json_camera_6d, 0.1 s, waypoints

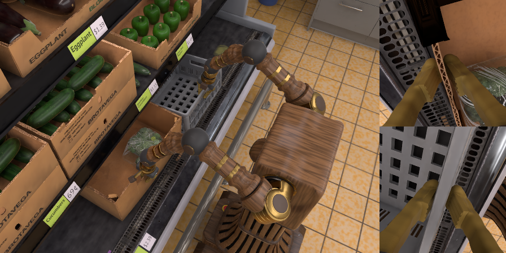R 68 -163 1738, -16 52 84, 87 47 -13, 10. L -195 230 1543, -16 52 84, -85 -50 15, 4. Camera 1493, 4 -58 -81
{"right": {"position": [0.068, -0.163, 1.738], "rotation": [0.463, -0.712, 0.528, 0.872, 0.473, -0.127], "gripper": 0.010}, "left": {"position": [-0.195, 0.230, 1.543], "rotation": [-0.502, 0.692, -0.520, -0.851, -0.503, 0.151], "gripper": 0.004}}

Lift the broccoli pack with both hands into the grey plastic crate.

{"right": {"position": [0.068, -0.164, 1.737], "rotation": [0.461, -0.712, 0.530, 0.872, 0.473, -0.125], "gripper": 0.000}, "left": {"position": [-0.195, 0.227, 1.540], "rotation": [-0.500, 0.693, -0.519, -0.851, -0.506, 0.143], "gripper": 0.000}}
